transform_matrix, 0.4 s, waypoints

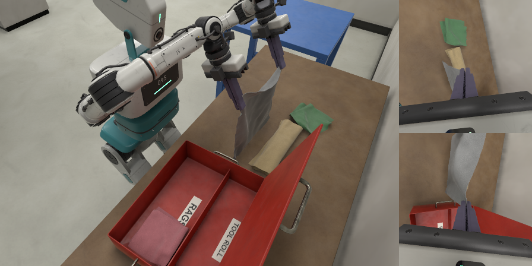R 466 12 305, 45 8 -89, 89 -5 45, 2. L 487 273 313, 52 -3 -86, 85 -15 51, 2. Base. Camera 715 -578 904, -37 53 -76, 82 57 1
right matrix: 0.010 0.893 0.449 0.466 0.995 -0.051 0.080 0.012 0.095 0.446 -0.890 0.305; gripper: 0.002
left matrix: 0.141 0.845 0.516 0.487 0.989 -0.148 -0.028 0.273 0.053 0.514 -0.856 0.313; gripper: 0.002
base: 0.000 0.000 0.000

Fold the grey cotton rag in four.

right matrix: 0.019 0.879 0.476 0.468 1.000 -0.025 0.005 0.011 0.016 0.476 -0.879 0.304; gripper: 0.005
left matrix: 0.052 0.881 0.470 0.488 0.998 -0.055 -0.007 0.273 0.019 0.469 -0.883 0.303; gripper: 0.000
